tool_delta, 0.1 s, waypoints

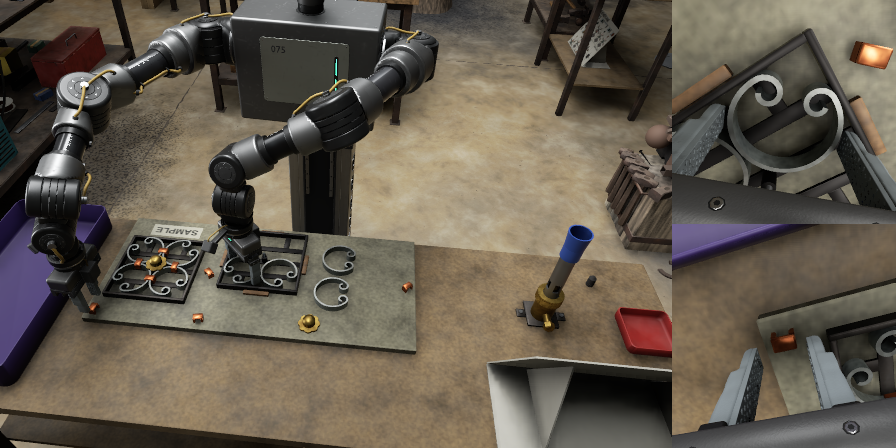R -519 879 686, 0 100 0, 14 0 99, 38. L -200 895 803, -1 100 0, -64 0 77, 94. Base. Camera 1798, 2 68 73, 100 -2 0

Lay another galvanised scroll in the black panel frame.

R500500500499500499500 L500499485501500500500 B500500500
